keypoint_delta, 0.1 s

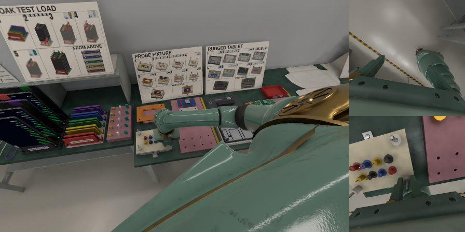R -34 641 303, 0 100 0, 99 0 16, 19. L -545 426 -141, 0 100 0, 79 0 62, 110. Base. Head -38 53. Camera 680, 0 80 60, 100 0 0

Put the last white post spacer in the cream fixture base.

R500492499487501498512501502 L500500500 E501500
